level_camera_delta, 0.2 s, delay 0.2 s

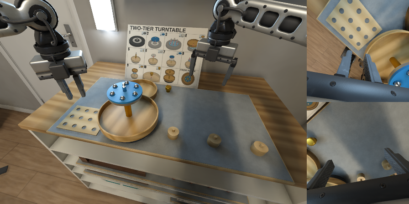R 198 250 424, 0 100 0, 84 0 -55, 110. L -240 251 325, 0 100 0, 94 0 34, 27. Base. Camera 422, 0 66 75, 100 0 0

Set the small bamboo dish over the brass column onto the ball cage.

L500500500500500500500 B500500527
